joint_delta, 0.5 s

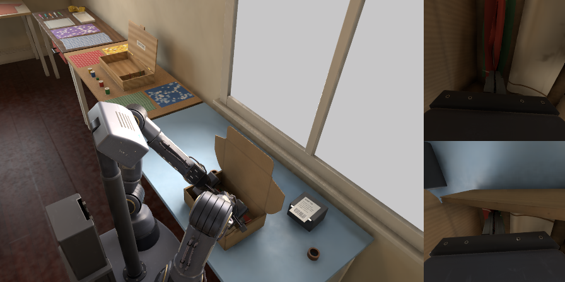R joints -47 18 -19 129 -63 29 170, 410 -94 31, 51 0 -86, -86 0 -51, 2. L joints -31 18 1 129 -69 34 -4, 409 86 31, 52 0 -86, -86 0 -52, 2. Torso joints 345. Base. Camera -163 -618 1070, 47 62 -63, 81 -59 3

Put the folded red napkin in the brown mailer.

R500499501499503501498522 L501499501500502500497522 B500500500
